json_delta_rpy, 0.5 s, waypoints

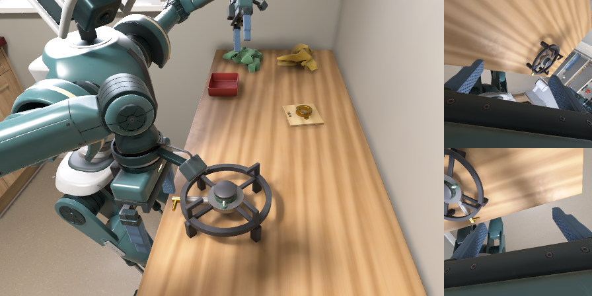R 309 -369 249, 0 0 -100, 0 -100 0, 110. L 348 326 271, 11 -61 -79, 37 -71 60, 110. Base. Camera 494 -667 653, -18 75 -63, 98 19 -4

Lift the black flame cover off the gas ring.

{"right": {"position": {"x": 0.2, "y": 0.2, "z": 0.0}}, "left": {"position": {"x": 28.9, "y": -187.5, "z": -65.6}, "rotation": {"roll": 13.5, "pitch": 28.1, "yaw": 18.0}}}
